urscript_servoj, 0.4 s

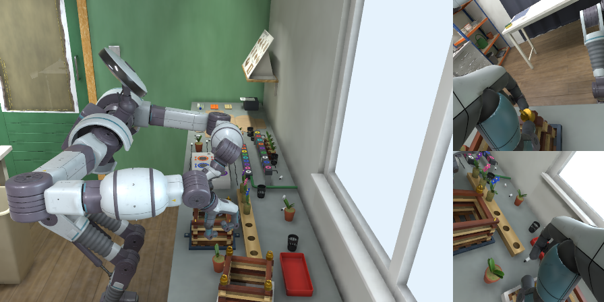R joints 88 103 -53 110 116 -57 -31, 561 -566 193, 1 0 -100, 82 57 1, 19, tips 24 31 133, 25 86 136, 9 54 93. L joints 115 5 -82 97 117 -78 -60, 470 -261 118, -4 -1 -100, 86 50 -4, 11, tips 25 -36 133, 26 -79 135, 9 -56 79. Torso joints 339. Base. Camera 507 -1596 976, 5 91 -42, 100 -4 3
servoj([1.5400, 1.8030, -0.9173, 1.9165, 2.0248, -0.9935, -0.5428]) # right
rq_move(215) # right
set_thumb([0.024, 0.031, 0.133]) # right
set_index([0.025, 0.086, 0.136]) # right
set_middle([0.009, 0.054, 0.093]) # right
servoj([2.0095, 0.0883, -1.4362, 1.6988, 2.0388, -1.3610, -1.0416]) # left
rq_move(232) # left
set_thumb([0.025, -0.036, 0.133]) # left
set_index([0.026, -0.079, 0.135]) # left
set_middle([0.009, -0.056, 0.079]) # left
set_torso([0.339])
set_base([0.000, 0.000, 0.0000])

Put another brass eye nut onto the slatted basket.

servoj([1.5428, 1.7565, -0.9039, 1.9676, 2.0518, -1.0354, -0.6245]) # right
rq_move(214) # right
set_thumb([0.024, 0.030, 0.133]) # right
servoj([2.0683, 0.1299, -1.3853, 1.7390, 2.0883, -1.3775, -0.9777]) # left
rq_move(224) # left
set_thumb([0.025, -0.033, 0.133]) # left
set_index([0.025, -0.082, 0.134]) # left
set_middle([0.009, -0.055, 0.084]) # left
set_base([0.000, 0.000, 0.0002])
